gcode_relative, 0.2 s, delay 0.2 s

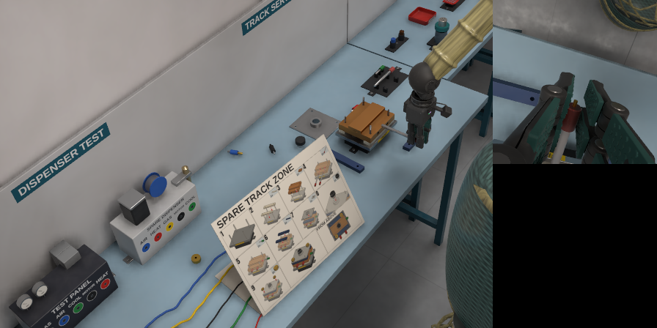R 513 -207 111, 0 -1 -100, -18 98 -1, 14. Base. Camera -332 953 1440, 60 -38 -70, -62 -78 -11

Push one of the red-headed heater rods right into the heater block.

G91 G1 X-0.2 Y1.8 Z-5.3 A0.0 B0.0 C0.0 S0.0
